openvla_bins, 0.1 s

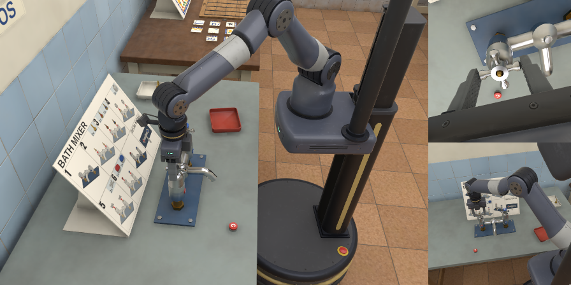R -105 68 1038, -2 75 66, 9 -66 75, 57. Base. Camera 1732, 2 -75 -66

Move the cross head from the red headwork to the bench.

130 122 121 128 128 128 109 128 128 128
